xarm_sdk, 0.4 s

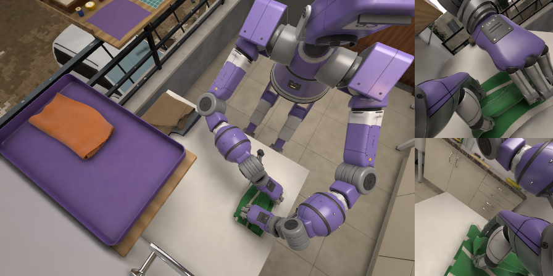R 440 135 832, -1 4 -100, -1 100 4, 52, tips 15 13 124, 21 80 126, 4 80 126, -12 81 122. L 555 138 832, 0 3 -100, -2 100 3, 53, tips 15 -13 124, 21 -80 125, 4 -80 126, -13 -81 121. Base. Camera 705 20 1739, -33 -23 -92, -56 83 -1
right.set_servo_cartesian([439.9, 134.9, 831.9, 178.0, -0.3, -179.3])
right.set_gripper_position(464)
right.move_thumb(14.9, 12.9, 124.4)
right.move_index(20.8, 80.3, 125.7)
right.move_middle(3.9, 80.3, 125.7)
right.move_ring(-12.3, 80.5, 121.7)
left.set_servo_cartesian([555.2, 138.1, 832.2, 178.0, 0.3, -179.1])
left.set_gripper_position(466)
left.move_thumb(14.9, -12.7, 124.3)
left.move_index(21.1, -80.3, 125.1)
left.move_middle(3.9, -80.4, 125.6)
left.move_ring(-12.8, -80.6, 121.3)
base.move(0.0, 0.0, 0.0)

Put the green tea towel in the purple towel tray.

right.set_servo_cartesian([439.3, 154.7, 832.8, 178.0, -0.2, -179.3])
right.set_gripper_position(462)
right.move_thumb(14.6, 12.7, 124.6)
right.move_index(20.4, 80.9, 125.9)
right.move_middle(3.9, 80.4, 125.7)
right.move_ring(-12.3, 80.6, 121.7)
left.set_servo_cartesian([555.3, 158.1, 833.3, 178.1, 0.2, -179.1])
left.set_gripper_position(467)
left.move_thumb(15.3, -12.6, 124.1)
left.move_index(21.1, -80.4, 125.1)
left.move_middle(3.9, -80.6, 125.6)
left.move_ring(-12.9, -79.9, 121.5)
